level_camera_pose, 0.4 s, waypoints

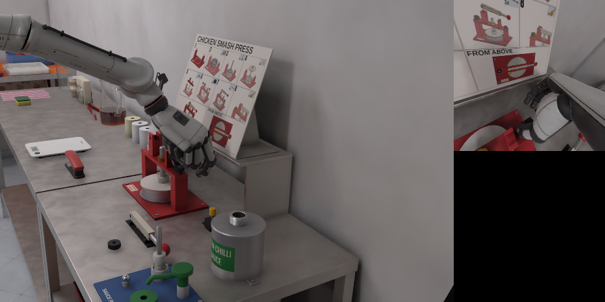R -89 475 1248, 0 95 31, 94 10 -33, 52, tips 22 24 178, 33 98 178, 9 98 178, -14 57 94, -31 55 84. Base. Camera 615, 1 33 95, 100 -2 0
R478619562500595531594510467052t500500500i500500500m500500500r500500500l500500500 B500500500

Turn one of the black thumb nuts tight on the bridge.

R481618555501595531594510467038t500515498
